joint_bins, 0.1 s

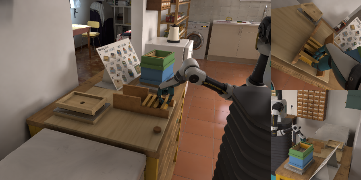R joints -7 16 125 4 -81 21, 390 -304 71, 0 0 -100, 97 -23 0, 13, tips 15 33 125, 24 61 126, 6 60 126, -10 40 66, -21 39 59. Torso joints 434. Base. Camera 429 658 572, 11 -90 -42, -99 -13 1

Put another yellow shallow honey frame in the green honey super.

128 128 128 128 128 128 0 129 136 125 128 124 127 128 124 126 128 128 127 128 128 127 128 128 128 128
